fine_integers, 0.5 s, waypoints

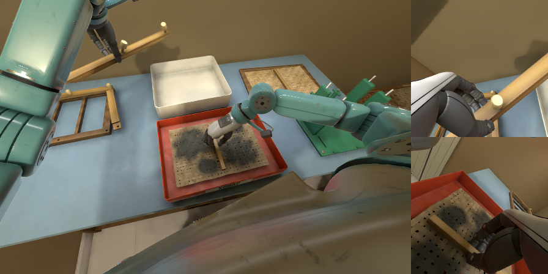R 369 -184 35, 4 6 -100, 25 97 7, 9, tips 15 34 124, 24 57 126, 7 58 125. L 648 20 269, 8 -3 -100, -90 -42 -6, 24, tips 16 -27 124, 25 -66 125, 7 -66 125. Base. Head -26 57. Camera 137 -30 513, 49 -23 -84, -44 -90 0
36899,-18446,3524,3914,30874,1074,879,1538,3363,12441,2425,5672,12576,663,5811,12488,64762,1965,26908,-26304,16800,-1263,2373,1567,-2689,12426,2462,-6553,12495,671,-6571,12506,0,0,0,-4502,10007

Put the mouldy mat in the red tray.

36844,-18398,2308,3916,30867,1059,0,1778,4670,12036,2198,4789,12259,623,5348,12291,64739,1968,26970,-26306,16800,-1277,915,1771,-4503,11919,2280,-5658,12210,576,-5780,12241,-20,-17,-3,-4500,10007
